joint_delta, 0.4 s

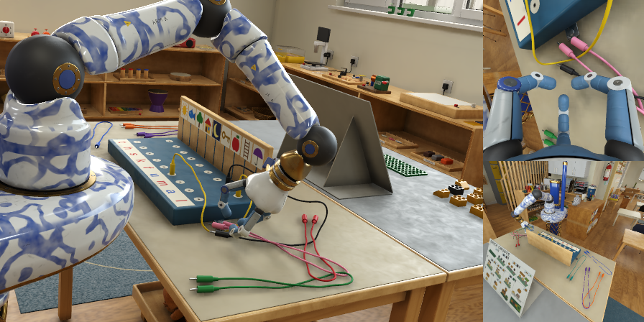R joints -5 68 -48 100 66 84 -3, 423 -92 782, -17 57 -80, 23 -77 -60, 27, tips 0 -21 133, 19 11 132, -18 11 132. Torso joints 526. Base. Camera -364 -764 1244, 73 62 -30, 67 -73 12

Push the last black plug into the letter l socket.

R481546520428459501451501t500500500i500500500m500500500 B500500500
